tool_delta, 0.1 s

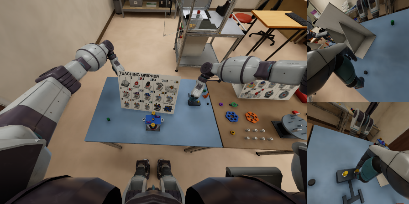R 312 703 414, -4 100 -7, -62 -8 -78, 1, tips 21 42 153, 24 73 155, 8 54 93. L -277 677 628, 1 100 0, -73 1 68, 47, tips 22 -15 150, 21 -110 155, 9 -54 93. Base. Head 0 60. Camera 748, 0 87 50, 100 0 0

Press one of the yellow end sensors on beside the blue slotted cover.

R500500495500500500499t501508498i501492498m500500497 L500500500500500500488t502492485i501510493m500500500 B500500500
